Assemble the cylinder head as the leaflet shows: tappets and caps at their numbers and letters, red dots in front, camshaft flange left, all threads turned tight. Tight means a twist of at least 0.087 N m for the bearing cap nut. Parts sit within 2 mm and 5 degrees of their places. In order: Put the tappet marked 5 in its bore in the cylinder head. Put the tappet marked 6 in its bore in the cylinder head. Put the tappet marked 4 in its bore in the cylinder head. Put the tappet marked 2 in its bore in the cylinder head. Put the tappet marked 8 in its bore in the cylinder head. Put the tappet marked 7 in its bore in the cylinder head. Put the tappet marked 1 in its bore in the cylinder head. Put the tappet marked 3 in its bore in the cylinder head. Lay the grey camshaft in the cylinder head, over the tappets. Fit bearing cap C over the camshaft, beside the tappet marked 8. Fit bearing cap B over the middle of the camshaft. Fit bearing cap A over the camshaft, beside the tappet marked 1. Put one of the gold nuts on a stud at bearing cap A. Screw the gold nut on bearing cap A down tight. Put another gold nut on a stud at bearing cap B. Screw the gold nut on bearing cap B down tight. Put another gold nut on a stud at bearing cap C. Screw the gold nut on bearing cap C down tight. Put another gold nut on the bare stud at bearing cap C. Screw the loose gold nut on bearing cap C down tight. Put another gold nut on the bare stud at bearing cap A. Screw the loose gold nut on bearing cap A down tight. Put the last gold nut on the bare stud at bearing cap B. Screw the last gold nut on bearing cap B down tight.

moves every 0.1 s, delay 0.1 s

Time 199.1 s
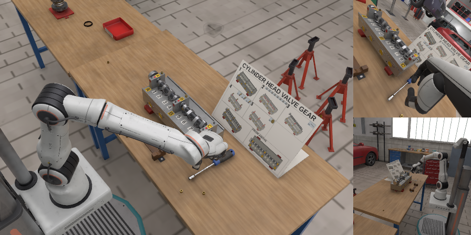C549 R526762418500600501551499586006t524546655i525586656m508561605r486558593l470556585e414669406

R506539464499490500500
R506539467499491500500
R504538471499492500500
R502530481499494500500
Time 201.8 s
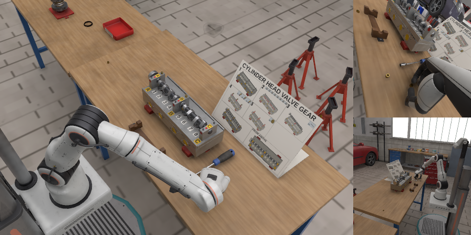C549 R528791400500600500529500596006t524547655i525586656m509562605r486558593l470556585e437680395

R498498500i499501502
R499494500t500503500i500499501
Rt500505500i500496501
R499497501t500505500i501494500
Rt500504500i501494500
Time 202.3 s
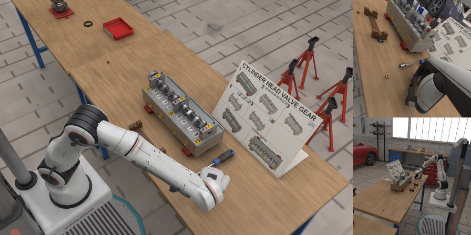C549 R528790399500600500529500596004t524549655i525586657m509562605r486558593l470556585e436679395

Rt500503500i501494499
Ri501494499
Rt500503500i500494500
Rt500499500i500499500
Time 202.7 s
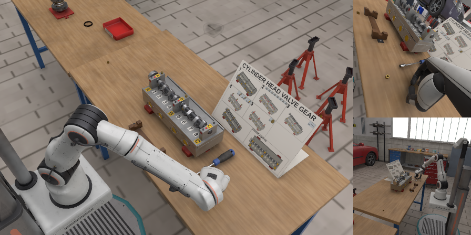C549 R528790400500600500529500596000t524553655i526579657m509562606r486558593l470556585e436679395

Rt500501498i500498498m500500499r500500499l500500499
Rt501503498i501497497m500499495r500500496l501500496
hold
Ri500497499m500500495r500500496l501501496
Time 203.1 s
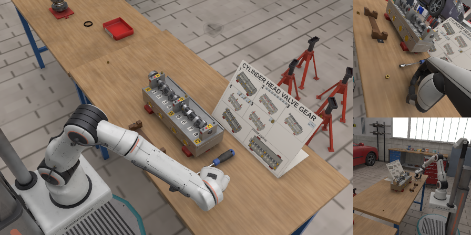C549 R528790400500600500529500596000t524553654i526578656m509562604r486557592l470556583e436679395

Rt500504499m500500495r500500496l501501496
Rr500500496
Rm500500496r500501496l500501497
Rt501504498m500500496r500501496l500501497
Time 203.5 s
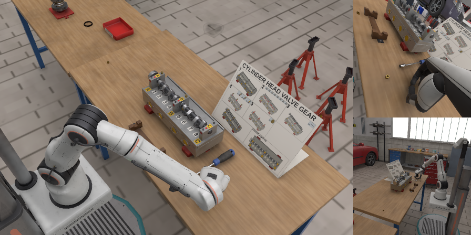C549 R528790400500600500529500596000t524553655i526578657m509561597r486557587l470557578e436679395

R500497500
R500494500i501496498m500501497r499501497l500501498
R499491500
R499489501
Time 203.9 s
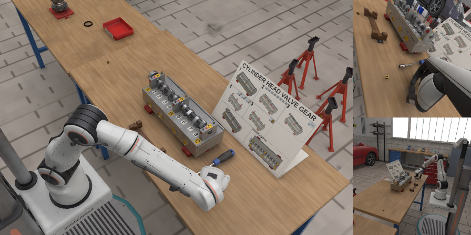C549 R528788400500600500529500596000t524553655i526578657m509562593r486558583l470558575e436679396

R500484506500498500500m500501499r500502499
R502478513500496500500
R504470523500494500500
R505465531500491500500
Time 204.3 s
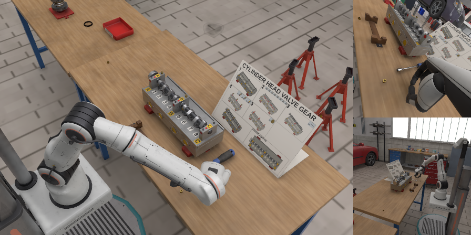C549 R529782402500600500527500596000t524553655i526578657m509563592r486560581l469559574e434678397

R506463536500490500500
R506463536500490500500
R506462537500490500500
R506462537501490501500
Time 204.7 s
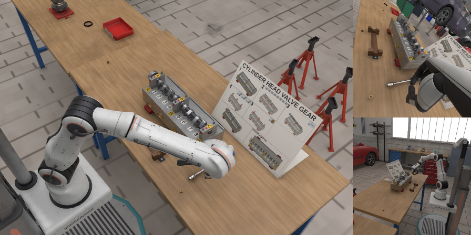C549 R531766417501600500513500599000t524553655i526578657m509563592r486560581l469559574e434677402

R506465537501489501500
R507468538501489501500
R507472543500488500500
R508478546500487500500
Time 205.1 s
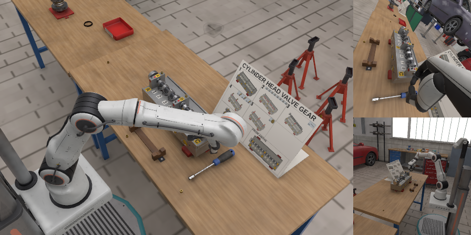C549 R534750434500600500496500600000t524553655i526578657m509563592r486560581l469559574e438679407

R508486547501487500500
R507494541501489500500
R504504529501492500500
R502511516501495500500
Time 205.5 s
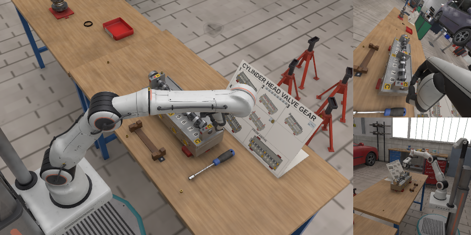C549 R538743453500600500477501597000t524553655i526578657m509563592r486560581l469559574e448686415

R501509505
hold
hold
hold
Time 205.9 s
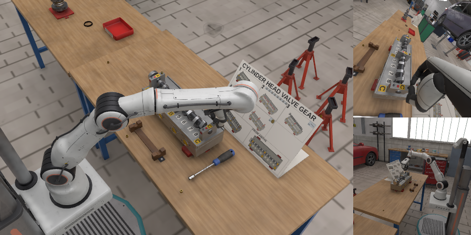C549 R539747458500600500473500596000t524553655i526578657m509563592r486560581l469559574e450688416

hold
R499502500
R499504501
R499504501
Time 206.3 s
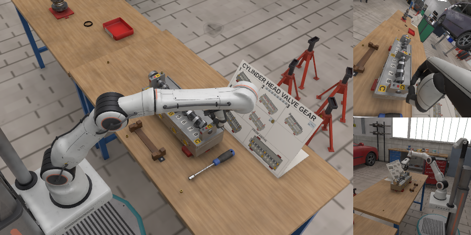C549 R539747458500600500473500596000t524553655i526578657m509563592r486560581l469559574e450688416

R499503500
hold
hold
Rt500503499i500498499
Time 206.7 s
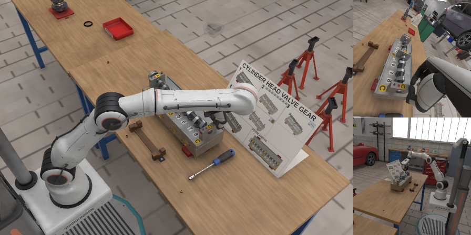C549 R539749458500600500473500596000t524552655i526577657m509563592r486560581l469559574e450688416

Rt500501500i500499500
Rt500499500i500501500
Rt500498500i500502500
Rt500497500i500503500
Rt500497500i500503500
Rt500495500i499507500m500498504r500498503l501498503
Rt500498500m500499508r500498506l501497504
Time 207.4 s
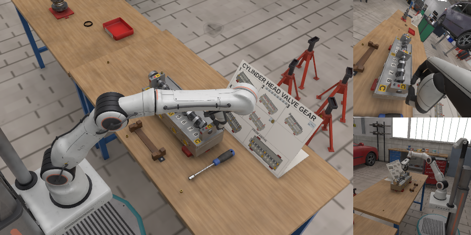C549 R539749458500600500473500596001t524549655i526580657m509563592r486560581l469559574e450688416

Rm500499510r500499505l500499504
Rm500500509r500499503l500499502
R500499500t500503500m500500507r500499508l501499506
R507502500t500505499i500497499m500500503r500499506l501499505
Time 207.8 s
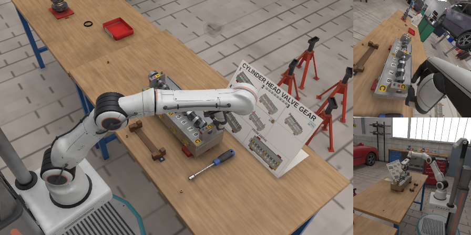C549 R539749458500600500473500596005t524548655i525586657m509561603r486558587l469556579e450688416

R513506501t500502500i500497500m500500502r500500505l501500505
R509505501t500502499i500497499m500500499l500501501
R502501501t500499500i500499500m500500501r500500501l500500501
hold
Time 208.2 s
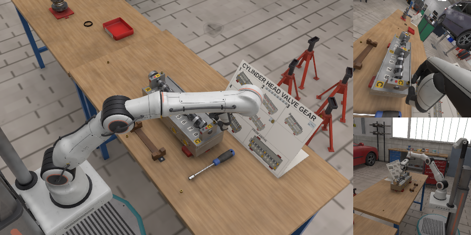C549 R543751458500600500473500596000t524551654i525584656m509561605r486557593l470556584e455692417

hold
R497500506
R493500510
R480500504
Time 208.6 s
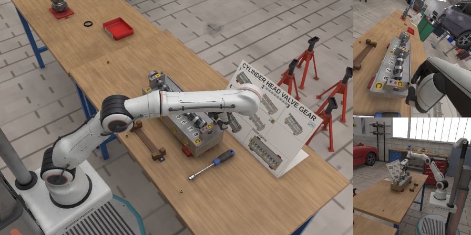C549 R542751460500600501473499596001t524550654i525584656m509561606r486557594l470555585e454692417

R468499493
R476498484
R494498483t508507498
R519498492t502502499
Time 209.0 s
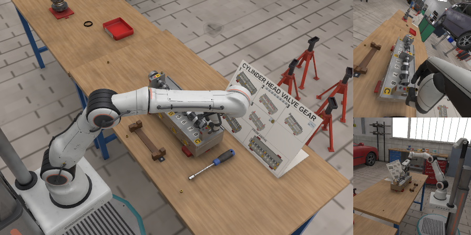C549 R534751456501600501473500596002t524549655i525584656m509561606r486557594l470555585e445684416

R531500505
R521502515t499499500
R502502517
R479499508
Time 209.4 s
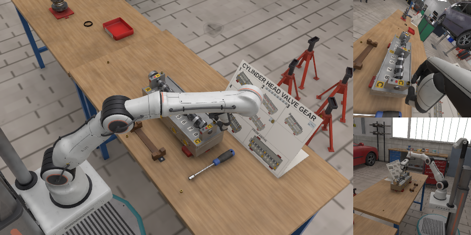C549 R543752459499600500473500596001t525550654i525584657m509561606r486557594l470555585e455692417

R467498494
R476497484
R495497484t506507499
R519498492t502502500
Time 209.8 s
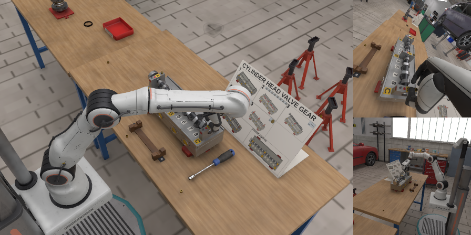C549 R534751456501600501473500596002t524549654i525584657m509561606r486557594l470555585e445684416

R531500504t500501500
R521502516
R502502518
R479499508
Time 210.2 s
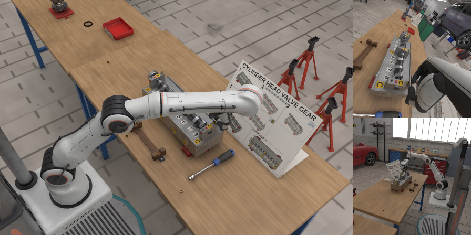C549 R543752460499600500473500596001t524550654i525584657m509561606r486557594l470555585e455692417

R467498494
R476497484
R494498483t508506498
R519499492t502501500
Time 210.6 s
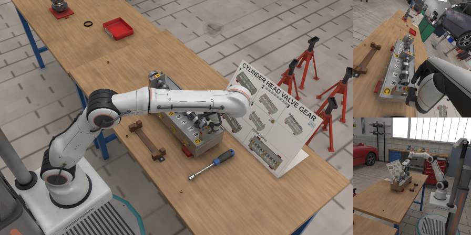C549 R534751456501600500473500596002t524549655i525584657m509561606r486557594l470555585e445684416

R531500505
R520501516t499500500
R500502517
R479499508
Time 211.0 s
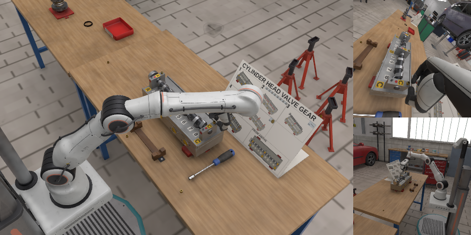C549 R543752460499600500473499596001t525550655i525584657m509561606r486557594l470555585e455692417

R468498495
R476497485
R494498483t506507498
R519498492t501502500
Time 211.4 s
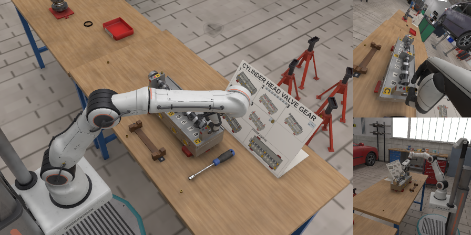C549 R534751456501600501473500596002t524549655i525584657m509561606r486557594l470555585e445684416

R531500505
R521502516t499499500
R502502517
R479499508
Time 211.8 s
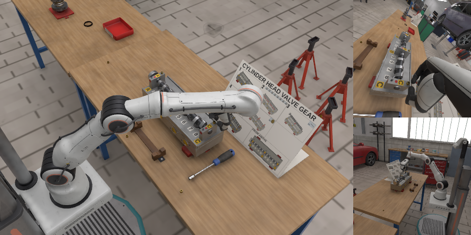C549 R543752460499600500473500596001t524550655i525584657m509561606r486557594l470555585e455692417

R467497495
R476497484
R495498483t506507498
R519499492t502502500
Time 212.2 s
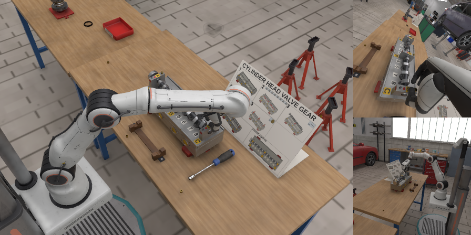C549 R534751456501600500473500596002t524549655i525584657m509561606r486557594l470555585e445684416

R531500505t500501500
R521501516
R502502518
R479499508
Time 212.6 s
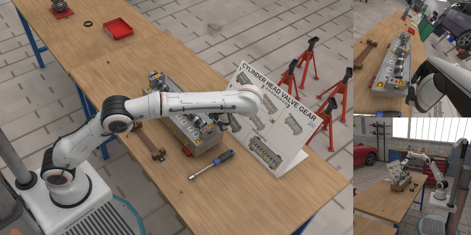C549 R543752460499600500473500596001t524550654i526584657m509561606r486557594l470555585e454692417

R467498494
R476497484t505501500
R494498484t507506499
R519498492t502501500
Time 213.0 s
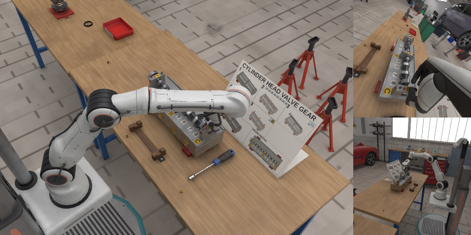C549 R534751456501600500473500596002t524549655i526584656m509561606r486557594l470555585e445684416

R531500505t500501500
R521502515t499500500
R502503517
R479499508
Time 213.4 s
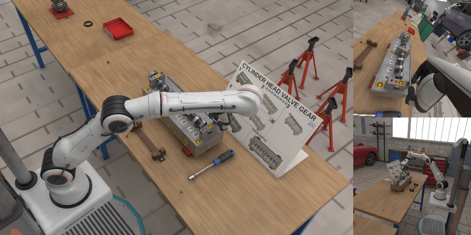C549 R543752460499600500473500596001t525550655i526584656m509561606r486557594l470555585e454692417

R467497495
R476497484
R495499483t507506498
R519499492t502502499
